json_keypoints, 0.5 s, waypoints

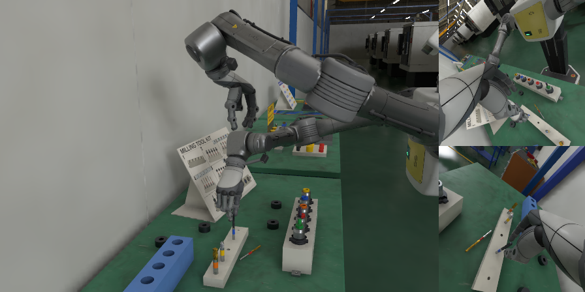R 660 160 113, 0 0 -100, 18 98 0, 11, tips 15 31 134, 16 70 136, 7 48 80, -11 43 72. L 609 262 425, 0 0 -100, 51 86 0, 32, tips 15 -27 134, 26 -75 136, 7 -75 135, -11 -43 71. Base. Camera 398 1244 627, 26 -93 -25, -96 -26 -2
{"right": {"points": [660.7, 160.3, 232.7, 657.4, 145.1, 112.7, 662.9, 175.7, 112.7], "thumb": [15.4, 31.4, 134.4], "index": [16.4, 69.7, 135.7], "middle": [7.1, 47.6, 80.2], "ring": [-10.6, 43.4, 71.5]}, "left": {"points": [609.0, 261.7, 545.5, 622.4, 283.8, 425.5, 596.0, 239.3, 425.5], "thumb": [14.7, -26.8, 134.2], "index": [26.0, -74.9, 135.8], "middle": [6.6, -74.6, 135.1], "ring": [-10.7, -43.3, 71.1]}, "base": [0.0, 0.0, 0.000]}

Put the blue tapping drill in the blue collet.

{"right": {"points": [660.5, 160.7, 213.2, 657.6, 145.5, 93.2, 663.2, 176.2, 93.2], "thumb": [15.5, 31.4, 134.4], "index": [16.2, 70.1, 135.8], "middle": [7.0, 47.5, 80.2], "ring": [-10.6, 43.4, 71.6]}, "left": {"points": [609.2, 261.8, 545.3, 622.6, 284.0, 425.3, 596.1, 239.5, 425.3], "thumb": [14.2, -27.0, 134.2], "index": [25.5, -75.6, 135.8], "middle": [6.6, -74.4, 135.1], "ring": [-10.7, -43.3, 70.3]}}
